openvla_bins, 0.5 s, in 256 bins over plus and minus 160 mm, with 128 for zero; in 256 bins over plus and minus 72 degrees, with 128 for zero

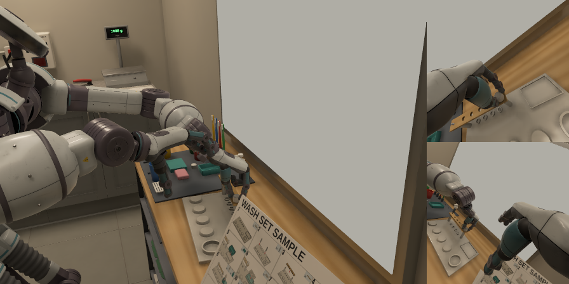R -66 68 977, 39 69 61, 63 -68 37, 119, tips 21 -14 152, 30 130 154, 6 130 155. L 75 175 1321, 7 93 36, -98 14 -16, 0, tips 6 -46 153, 37 -72 155, 9 -55 87. Base. Camera 762, -5 -93 -36

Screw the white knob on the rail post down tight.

128 128 128 128 128 128 255 128 128 128 128 128 128 128 128 128 128 128 128 128 128 128 25 132 143 129 124 114 130 128 128 128 128 128 128
